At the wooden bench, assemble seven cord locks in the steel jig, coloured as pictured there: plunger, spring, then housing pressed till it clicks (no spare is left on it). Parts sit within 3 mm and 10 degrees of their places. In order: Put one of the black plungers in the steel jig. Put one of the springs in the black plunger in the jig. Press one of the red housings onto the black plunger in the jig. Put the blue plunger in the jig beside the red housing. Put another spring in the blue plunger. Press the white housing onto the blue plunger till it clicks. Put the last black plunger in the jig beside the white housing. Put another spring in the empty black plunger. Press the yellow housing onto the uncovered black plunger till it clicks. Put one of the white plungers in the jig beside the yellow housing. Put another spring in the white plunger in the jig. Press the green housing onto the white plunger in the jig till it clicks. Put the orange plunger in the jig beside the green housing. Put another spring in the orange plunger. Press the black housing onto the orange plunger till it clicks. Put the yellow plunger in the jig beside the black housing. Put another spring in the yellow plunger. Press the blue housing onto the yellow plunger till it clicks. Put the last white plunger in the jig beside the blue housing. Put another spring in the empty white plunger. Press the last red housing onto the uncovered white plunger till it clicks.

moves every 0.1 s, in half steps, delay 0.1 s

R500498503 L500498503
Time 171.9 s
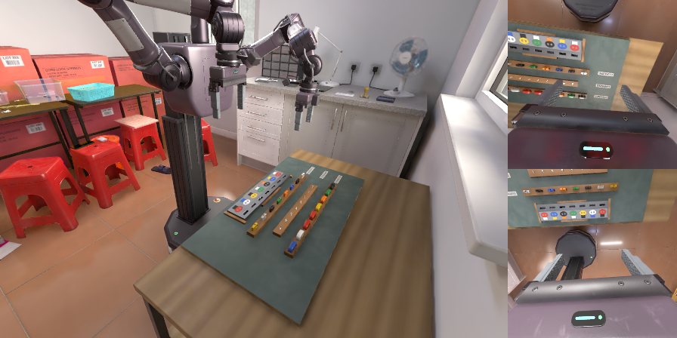C530 R486547422500600500447500415110e410471418 L554571468500600500552500585110e544488541

R500494503 L500494503
R497480503e506482500 L499482501e500484497
R497464503e504464498 L497464503e500466497
R499452504e504454501 L497452503e500456497
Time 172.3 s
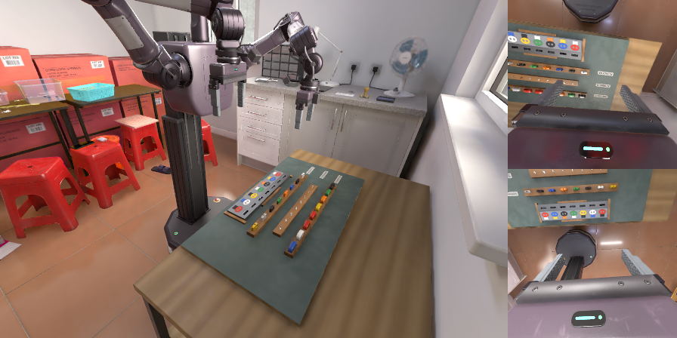C530 R486544422500600500448500415110e410469418 L554568467500600500552500585110e544486541

R499448504e506454503 L499448504e498458496
R500450503e506454503 L500450503e498458496
R499456501e506456503 L500456503e498460496
R499460501e506460500 L500462503e500462497
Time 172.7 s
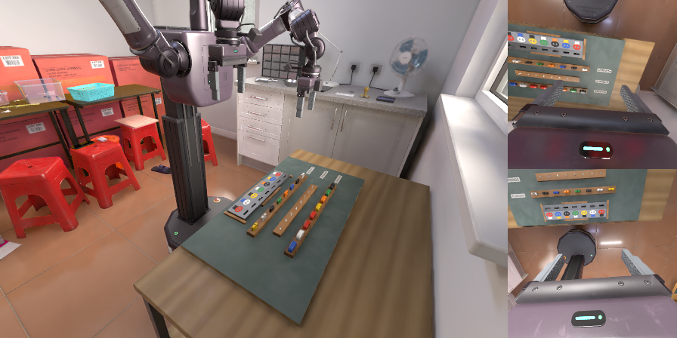C530 R486533422500600500447500415110e410459418 L554557468500600500552500585110e543476541

R499464504e506462497 L497464503e501464496
R499474504e507464493 L497474503e504470496
hold
hold
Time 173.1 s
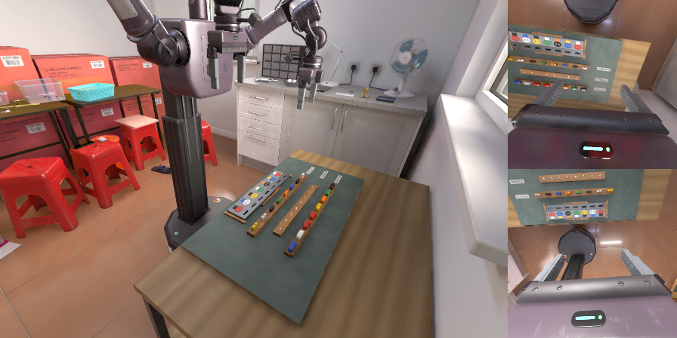C530 R486527422500600500447500415110e410451418 L554551468500600500552500585110e544468541

hold
hold
hold
B500499499
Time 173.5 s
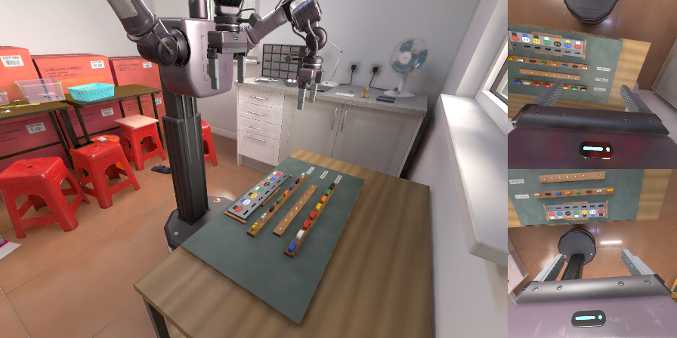C530 R486527422500600500447500415110e410451418 L554551468500600500552500585110e544468541

B502494496
B505485491
B509474486
B511465480
